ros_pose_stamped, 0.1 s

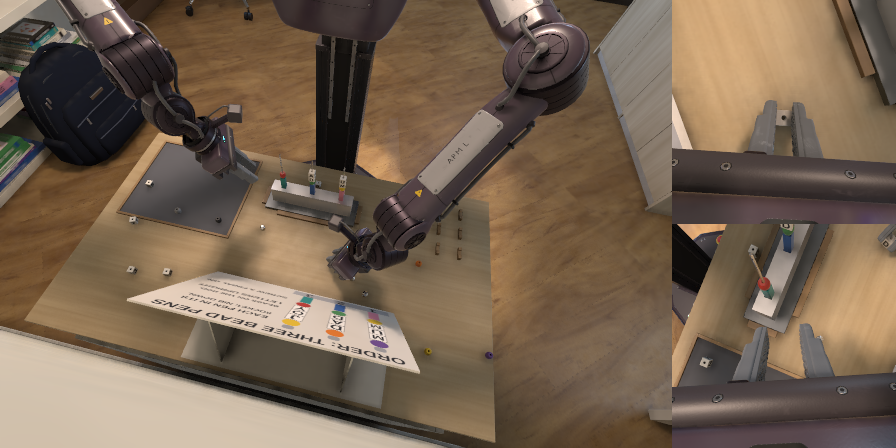R 386 -115 222, -23 45 -87, 89 45 0, 29. L 481 106 86, -21 -45 -87, -91 42 0, 13. Base. Camera 799 142 786, -50 -7 -86, -22 97 5
right_pose: {position: {x: 0.3863, y: -0.1151, z: 0.2222}, orientation: {x: -0.506, y: -0.823, z: -0.136, w: 0.221}}
right_gripper: {position: 0.0285}
left_pose: {position: {x: 0.4811, y: 0.1065, z: 0.0864}, orientation: {x: 0.521, y: -0.813, z: 0.140, w: 0.219}}
left_gripper: {position: 0.0134}
base: {forward: 0.0000, left: 0.0000, turn_left: 0.000}

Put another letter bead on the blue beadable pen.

right_pose: {position: {x: 0.4066, y: -0.1278, z: 0.2135}, orientation: {x: -0.579, y: -0.773, z: -0.156, w: 0.208}}
left_pose: {position: {x: 0.4695, y: 0.1012, z: 0.1146}, orientation: {x: 0.535, y: -0.804, z: 0.143, w: 0.217}}
left_gripper: {position: 0.0000}
base: {forward: 0.0000, left: -0.0002, turn_left: 0.000}
